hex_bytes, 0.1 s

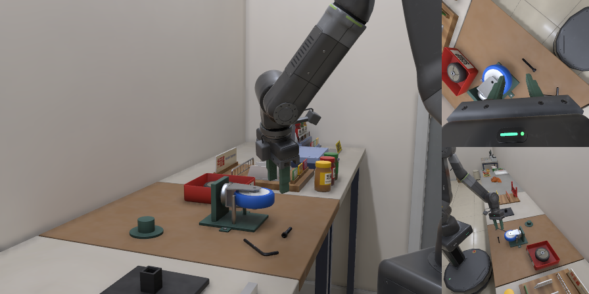R 129 248 992, 9 92 37, 39 32 -87, 45. Base. Camera 375, 0 17 99, 100 1 0

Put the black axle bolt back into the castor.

7CF86C81885590968AB18800800800
